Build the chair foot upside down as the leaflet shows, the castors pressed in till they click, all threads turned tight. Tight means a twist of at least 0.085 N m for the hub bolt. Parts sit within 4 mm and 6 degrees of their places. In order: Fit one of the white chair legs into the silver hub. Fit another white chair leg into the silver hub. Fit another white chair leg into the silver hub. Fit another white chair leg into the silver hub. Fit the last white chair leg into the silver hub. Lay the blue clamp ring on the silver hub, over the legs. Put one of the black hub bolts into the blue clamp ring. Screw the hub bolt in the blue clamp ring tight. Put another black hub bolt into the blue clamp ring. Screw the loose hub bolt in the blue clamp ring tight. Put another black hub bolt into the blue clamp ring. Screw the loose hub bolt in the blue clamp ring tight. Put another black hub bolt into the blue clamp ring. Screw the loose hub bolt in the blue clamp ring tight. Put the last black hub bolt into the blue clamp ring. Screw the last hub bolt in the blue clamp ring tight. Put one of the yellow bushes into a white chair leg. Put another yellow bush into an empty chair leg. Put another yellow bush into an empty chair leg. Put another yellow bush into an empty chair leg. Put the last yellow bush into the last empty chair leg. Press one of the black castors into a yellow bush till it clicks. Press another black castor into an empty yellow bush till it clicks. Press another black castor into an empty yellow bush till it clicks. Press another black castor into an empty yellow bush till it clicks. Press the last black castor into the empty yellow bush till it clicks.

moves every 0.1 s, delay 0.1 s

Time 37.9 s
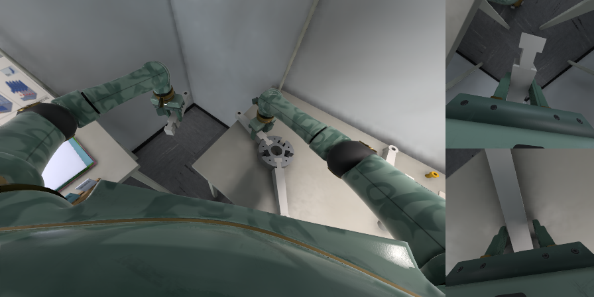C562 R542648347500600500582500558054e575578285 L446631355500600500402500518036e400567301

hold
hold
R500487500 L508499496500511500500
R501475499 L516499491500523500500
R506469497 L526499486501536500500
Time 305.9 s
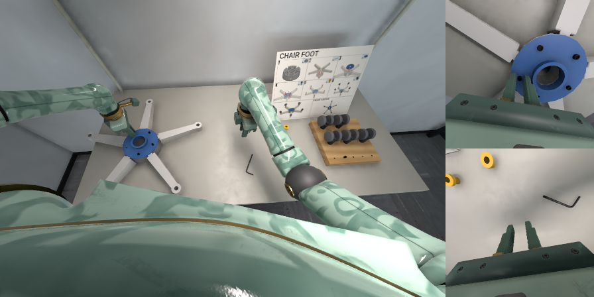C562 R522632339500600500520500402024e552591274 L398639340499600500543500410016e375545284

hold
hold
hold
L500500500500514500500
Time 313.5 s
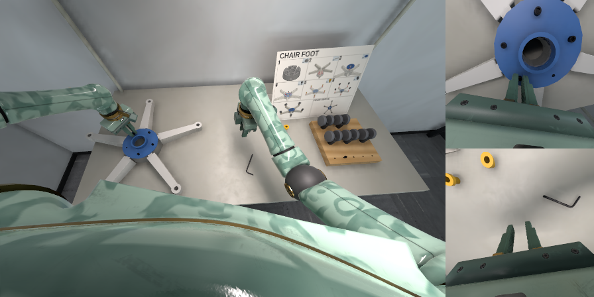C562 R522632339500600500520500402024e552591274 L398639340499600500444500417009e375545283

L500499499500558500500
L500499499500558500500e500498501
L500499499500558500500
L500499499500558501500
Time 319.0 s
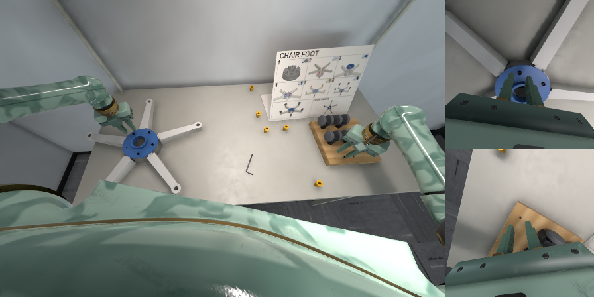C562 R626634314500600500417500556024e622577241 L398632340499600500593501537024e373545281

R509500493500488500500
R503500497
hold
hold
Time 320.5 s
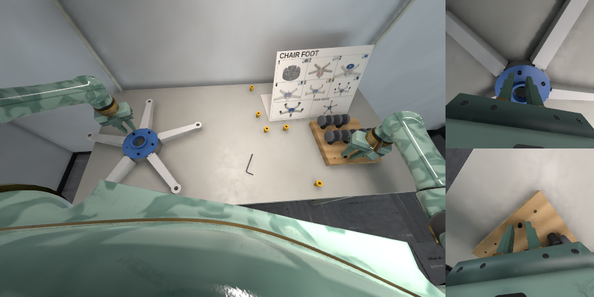C562 R632642317500600499409500541024e618579247 L398632340499600500593501537024e373545281

hold
hold
R500500500500500500476
hold
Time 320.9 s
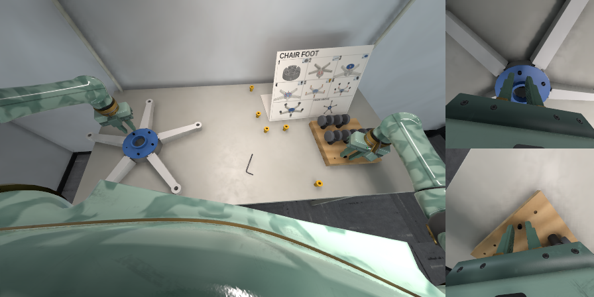C562 R632643317500600500409500541024e618580247 L398632340499600500593501537024e373545281

hold
R500499499
hold
hold
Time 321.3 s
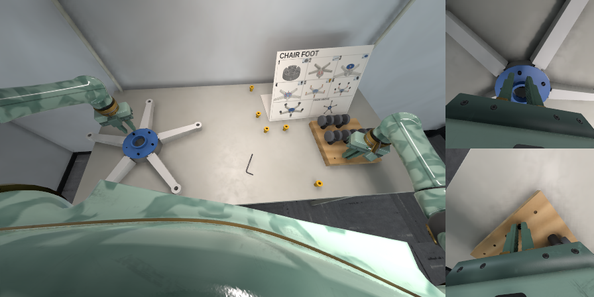C562 R632643317500600500409500541008e618580247 L398632340499600500593501537024e373545281

hold
R500489500 L502494494
R499478500500498500500 L504488488
R497470498500492500500 L507482483
R494468495500485500500 L507481481
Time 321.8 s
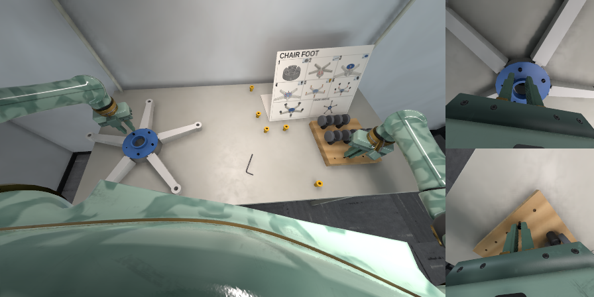C562 R632637317500600500408500539008e620577246 L399629337499600500593501537024e371542277

R489466494500477500500 L507484484
R486467493500471501500 L505489489
R488474493499474501500 L503494494
R491483495499481501500
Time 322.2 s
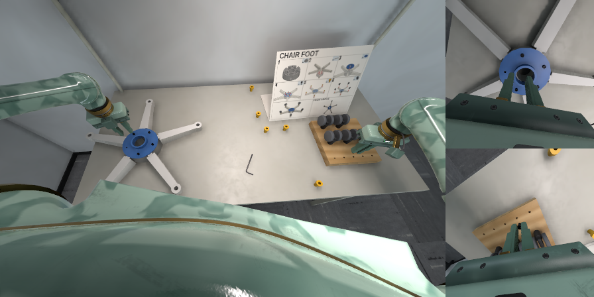C562 R628624315501600501401501511008e624573243 L402623332499600501593501537024e369540274

R495492497499489501500
hold
hold
hold
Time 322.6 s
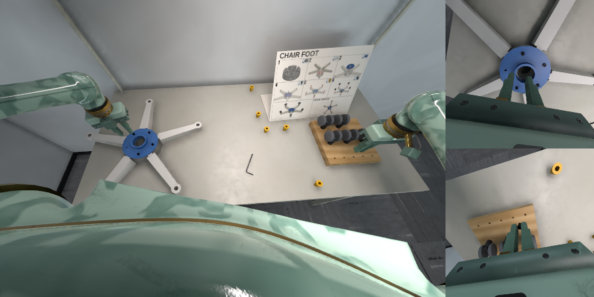C562 R626620314500600500400500493008e625571242 L402623331499600500593501537024e369540274

hold
B499503504
R500499500 B498508511
B497513520
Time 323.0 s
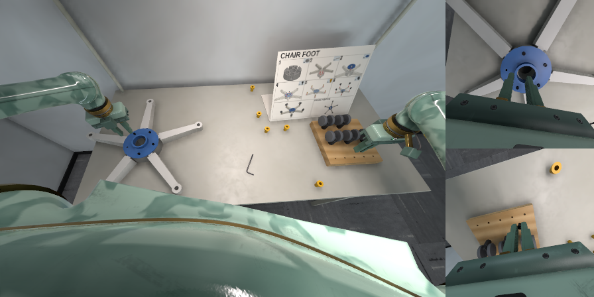C562 R625620314500600500400500493008e625571241 L402623331499600500593501537024e369540274

B495518528
B493524536
B491529543
B489534551
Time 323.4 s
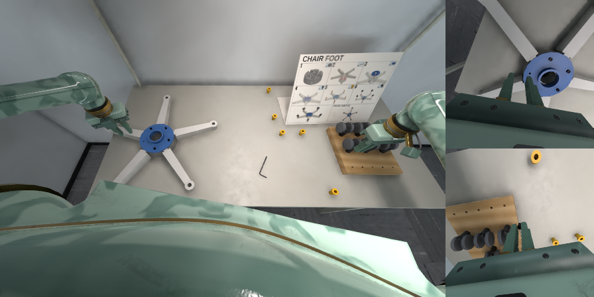C562 R625620314500600500400500493008e625571242 L402623331499600500593501537024e368540274

B488538557
B487542562
B486545567
B485547571
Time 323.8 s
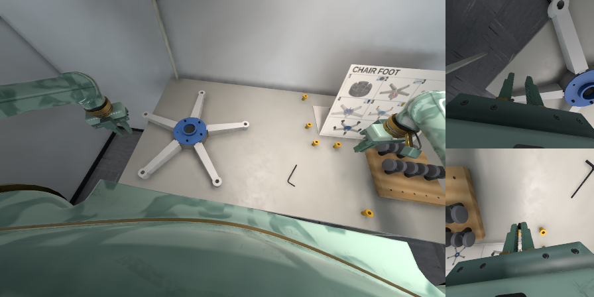C562 R626620314500600499400500493008e628571239 L402623331499600500593501537024e372540277

B484550575
R499499499 B483551577
B482552578
R500500499501500500500 B482553579
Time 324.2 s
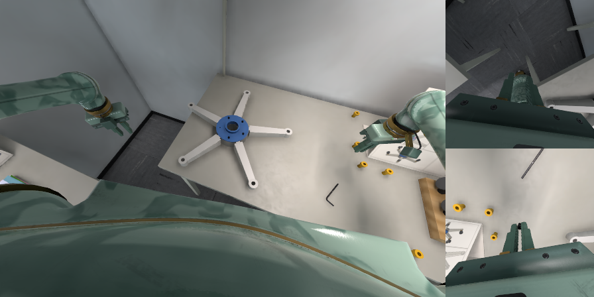C562 R626620314500600499400500493008e629571238 L402623331499600500593501537024e373540278

B483551577
R500499499 B484550576
B484548573
B484547571
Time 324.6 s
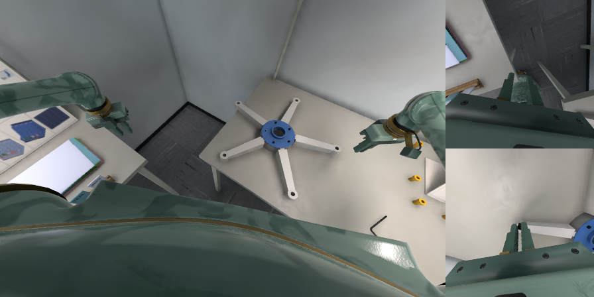C562 R626620314500600500400500493008e625571241 L402623331499600500593501537024e369540273

B486544566
B488541561
B489537555
B490533548
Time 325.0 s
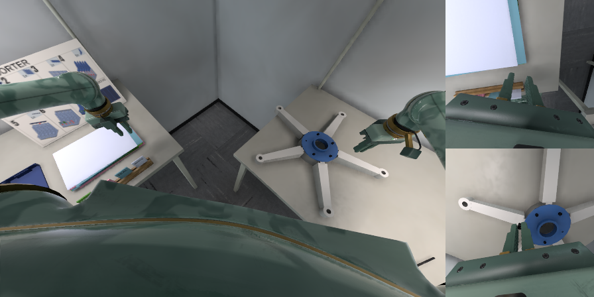C562 R626620314500600500400500493008e628571239 L402623331499600500593500537024e372539276

B491528541
B493523535
B495517527
B497512518
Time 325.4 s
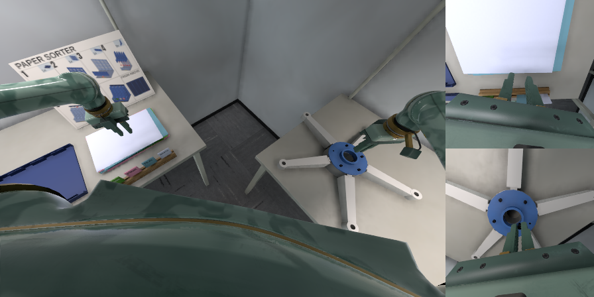C562 R626620314500600500400500493008e627571241 L402623331500600500593500537024e371540275

B498506509
hold
hold
hold
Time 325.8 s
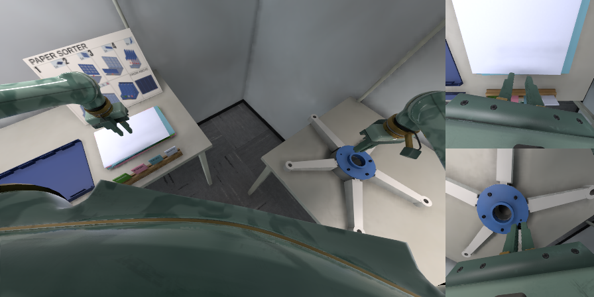C562 R626620314500600500400500493008e625571242 L402623331499600500593501537024e369540274

hold
hold
hold
R500502500500499500500
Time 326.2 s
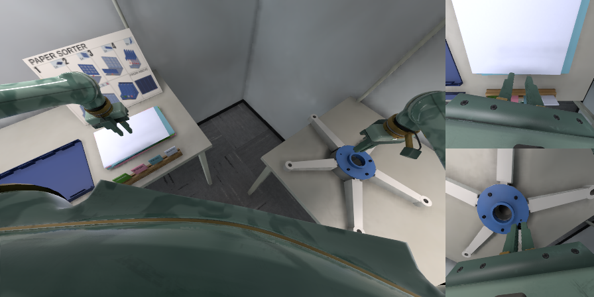C562 R626620314500600500400500493008e625571242 L402623331499600500593501537024e369540274

R500512500500494500500
R500523500500489500500
R500527500500488500500
R500523500501490500500
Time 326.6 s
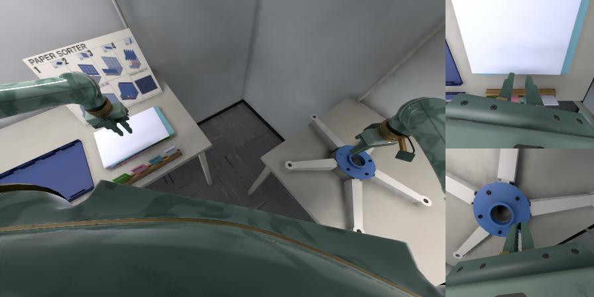C562 R626628314500600500402500481008e623575242 L402623331499600500593501537024e369540274

R500514500501494500500
hold
hold
hold
hold
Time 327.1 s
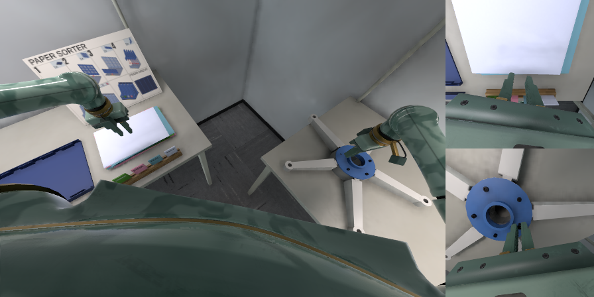C562 R626631314500600500403500475008e622577242 L402623331499600500593501537024e369540274

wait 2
R499503506
R499506512500499499500
R499506512
R499505507500500499500
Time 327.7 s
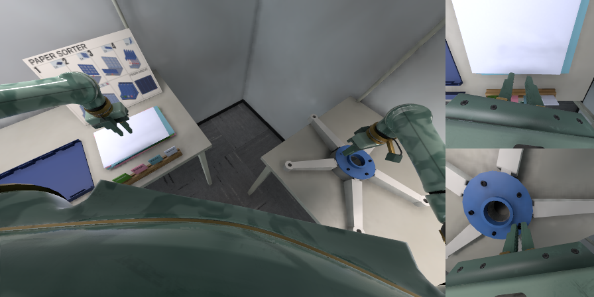C562 R625633318500600500403500475008e620578245 L402623331499600500593501537024e369540274

R499504503
R500504502
R500505501
R500505500
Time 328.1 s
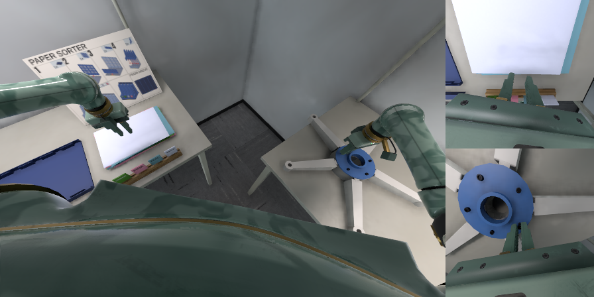C562 R625635319500600500403500475008e619579247 L402623331499600500593501537024e369540274

hold
hold
hold
R500502500
R500504500
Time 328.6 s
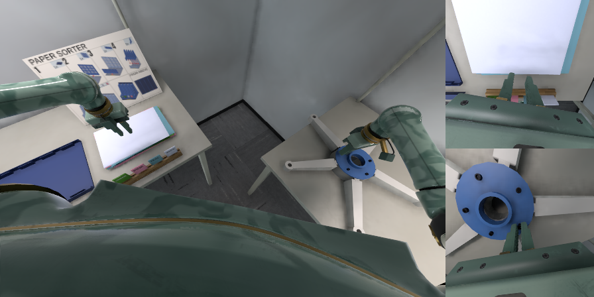C562 R625636319501600500403501475008e618579247 L402623331499600500593501537024e369540274

R500504499
hold
hold
R500501500500524500500
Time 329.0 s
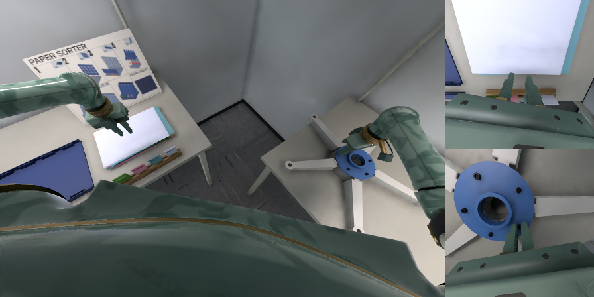C562 R625637319501600500403501475008e618579247 L402623331499600500593501537024e369540274

R500501500500548500500
R499501500500559500500e496504501
R499501499500561500500
R499501499500561500500
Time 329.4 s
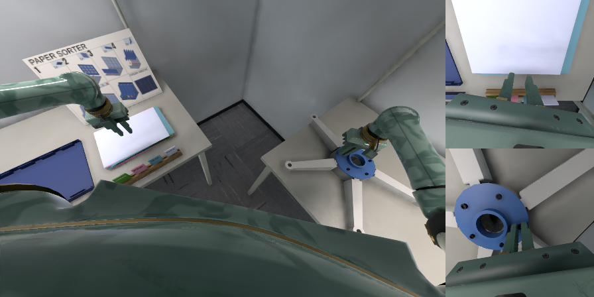C562 R625638319501600500408501539008e617580247 L402623331499600500593501537024e369540274

R499501500500561500500
R499501500500561500500
R499501500500560500500
R499501500501561500500e496505500
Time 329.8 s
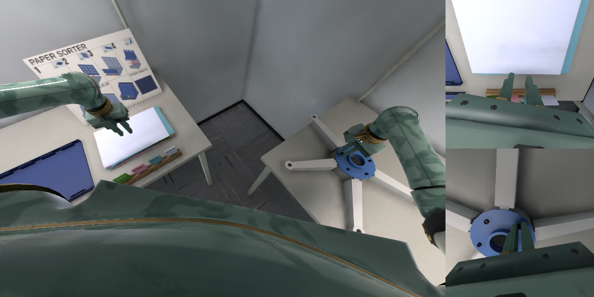C562 R626638319501600500471501596008e617581247 L402623331499600500593501537024e369540274

R498501500501561500500
R498501501501561500500
R498501501501561501500
R499501501501561501500
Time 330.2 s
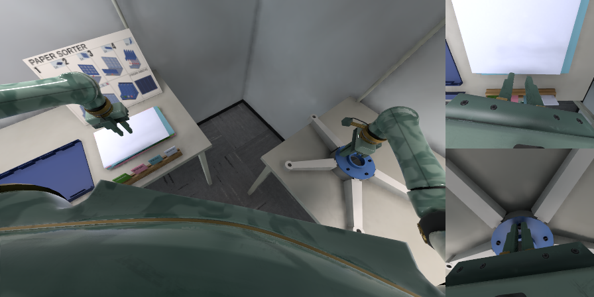C562 R625638319501600500554500584008e616582247 L402623331499600500593501537024e369540274

R499501501500561501500
R499501501500560500500e494506502
R499501502501560500500
R499501502501560500500
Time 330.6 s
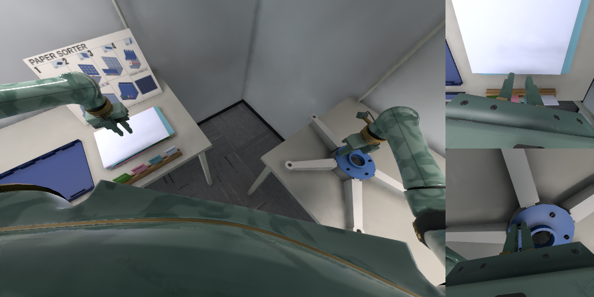C562 R625638319501600499599499512008e614583247 L402623331499600500593501537024e369540274

R499500502501560500500
R500500502501561500500
R500500502501562500500
R500500502501561500500e493506501
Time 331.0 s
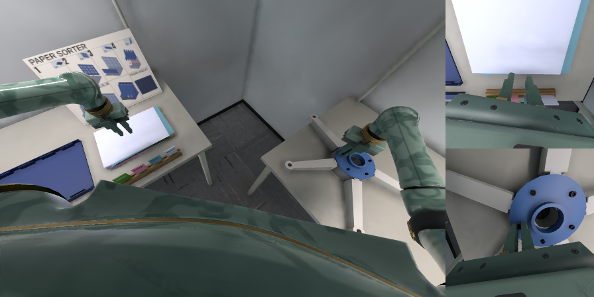C562 R625638319500600499565499424008e613585248 L402623331499600500593501537024e369540274

R500500502501561499500
R500500502501560499500
R500500501501561500500
R500500501501561500500
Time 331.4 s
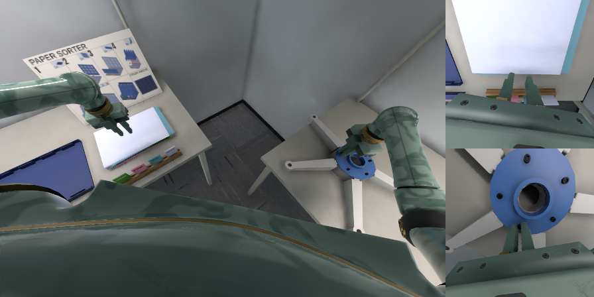C562 R625638319500600499495499400008e611587248 L402623331499600500593501537024e369540274

R500500501501557500500
R500500501501536500500
R500500501500515500510
R500500501500503500508
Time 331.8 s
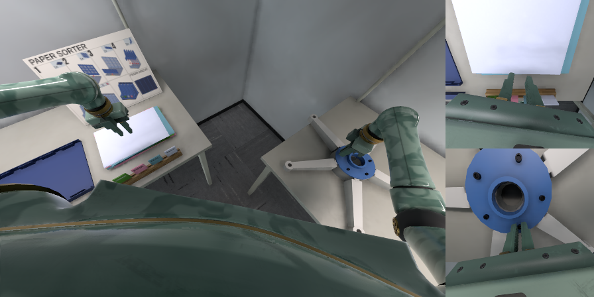C562 R625638319500600500436500423009e609588249 L402623331499600500593501537024e369540274

hold
hold
R500499499501496499500
R500499499500475500500
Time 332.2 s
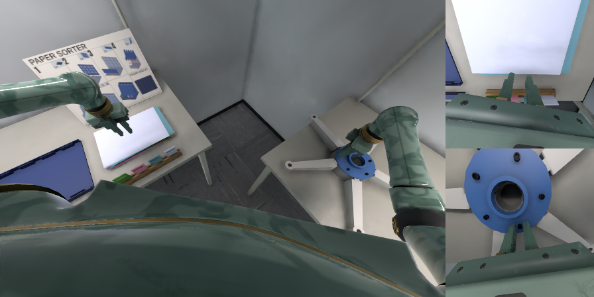C562 R625638319500600500436500423016e609588249 L402623331499600500593501537024e369540274

R500498499500453500500
R501498500500441500500
R500499500500440500500e504497499
R500500500500439500500
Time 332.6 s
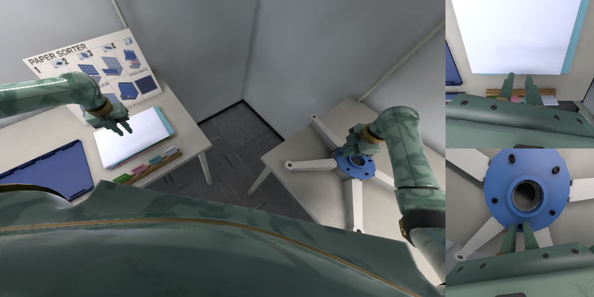C562 R625637319500600500496500400016e611587248 L402623331499600500593501537024e369540274

R500500499500439500500
R501499499500439500500
R500499500500439501500
R500500500499439500500
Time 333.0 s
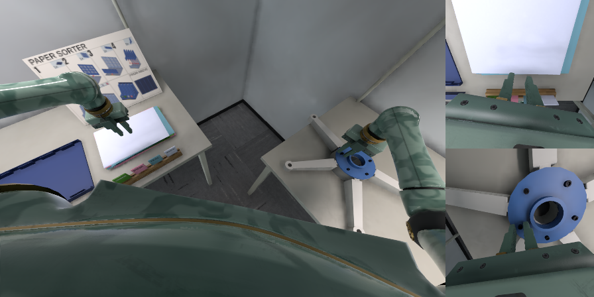C562 R625637319500600500575500434016e613585247 L402623331499600500593501537024e369540274

R500500499500439500500e501499500
R500500499500439500500
R500500499500439500500
R500500500500439500500
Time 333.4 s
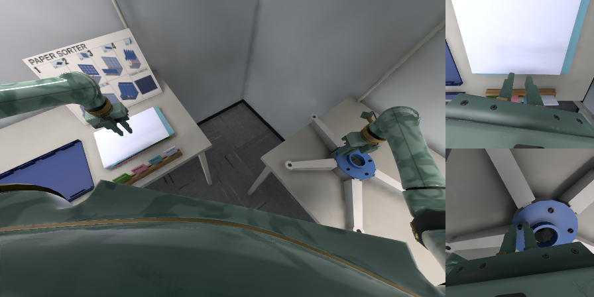C562 R625638319500600500599500516016e614584247 L402623331499600500593501537024e369540274

R500499500500439500500
R500499500500439500500
R500499500500439500500
R500500499500439500500e501499500
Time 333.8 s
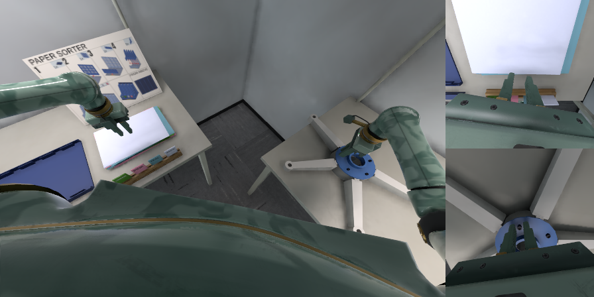C562 R625637319500600500540500592016e616582247 L402623331499600500593501537024e369540274

R500500499500439500500
R500500500500439500500
R500499500500438500500
R500500500500439500500
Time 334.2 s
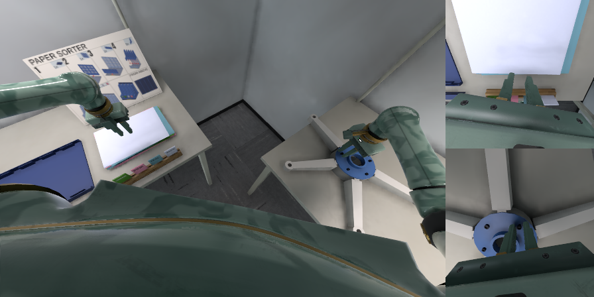C562 R625638319500600500454500589016e617581247 L402623331499600500593501537024e369540274

R500499500500440500500e501500499
R500499499500440500500
R500500499500439501500
R500500500500439501500
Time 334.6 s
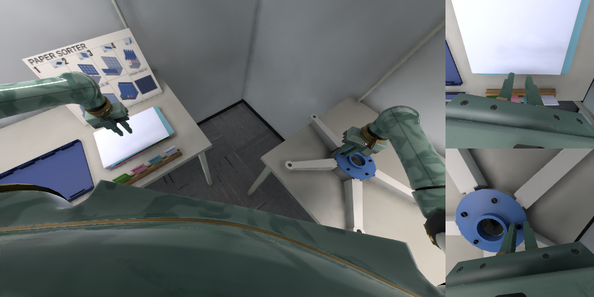C562 R625637319501600500405501531016e617580247 L402623331499600500593501537024e369540274

R500500500500444500500
R500499500500463500500
R500499500500486500500
hold
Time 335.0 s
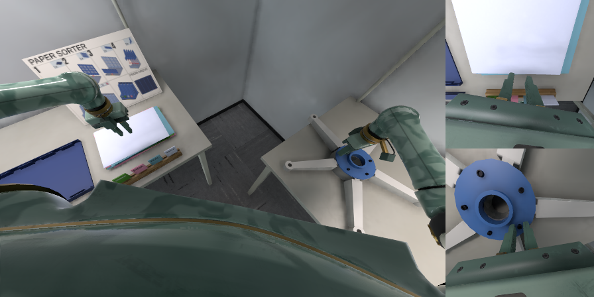C562 R625637319500600500405500467016e618579247 L402623331499600500593501537024e369539274

hold
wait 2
R500500499500500500484
hold
hold
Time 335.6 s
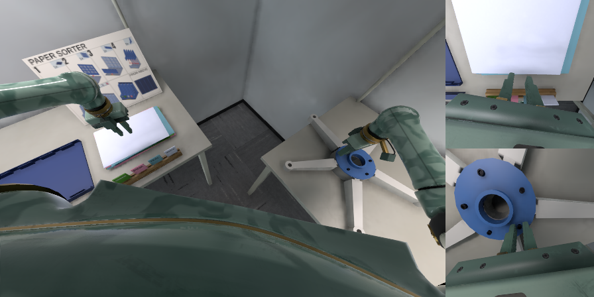C562 R625637319500600500406500467009e618579247 L402623331499600500593501537024e369539274

hold
R500499500500513500500
R500499500500536500500e497503500
R500499500501554500500
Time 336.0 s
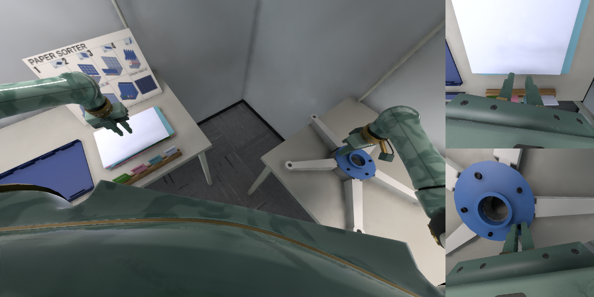C562 R625637319500600499401500489009e618580247 L402623331499600500593501537024e369539274

R500499500501560500500
R500499500500560500500
R499499500500561500500
R499499500500561500500e497503500
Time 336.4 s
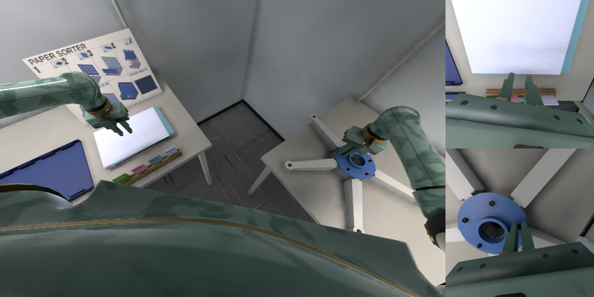C562 R625637319500600500428500570009e617580247 L402623331499600500593501537024e369540274

R499499500500561500500
R499499500500560500500
R499499500500561500500
R499499500500561500500e496504501
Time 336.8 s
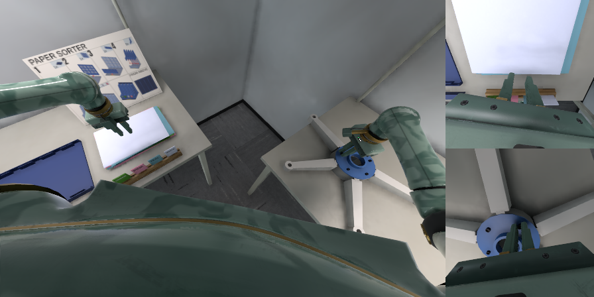C562 R625638319500600500509500600009e616581247 L402623331499600500593501537024e369540274

R499499501500561500500
R499499501500561500500
R499499501500560500500
R499499501501560500500
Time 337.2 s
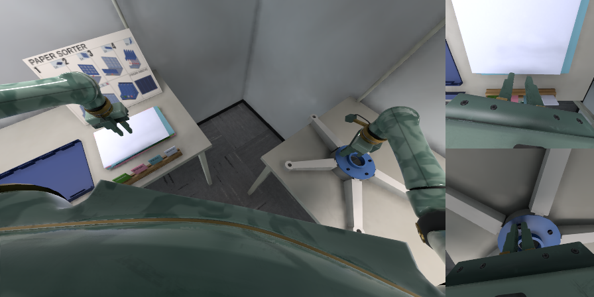C562 R625638319500600499576500565009e615582247 L402623331499600500593501537024e369540274

R499499501501561500500e495505501
R499499502501561500500
R499499502501561500500
R500499502501561500500
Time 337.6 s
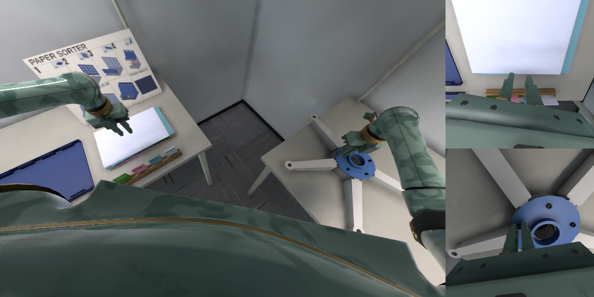C562 R625638319500600499596500472009e613584248 L402623331499600500593501537024e369540274

R500499502501561500500
R500499502501561500500
R500499502500561500500
R500499501500562499500e493506502
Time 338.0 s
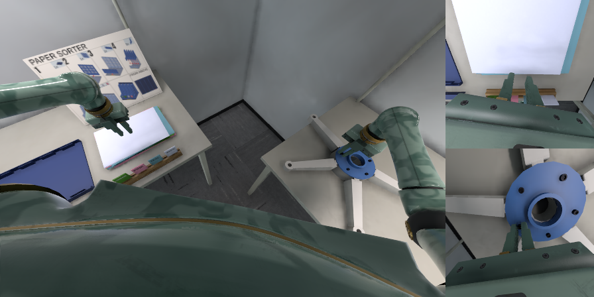C562 R625638319500600500550500413009e612585248 L402623331499600500593501537024e369540274

R500499501501561499500
R500499501501560499500
R500499501501561500500
R500499501501548500500
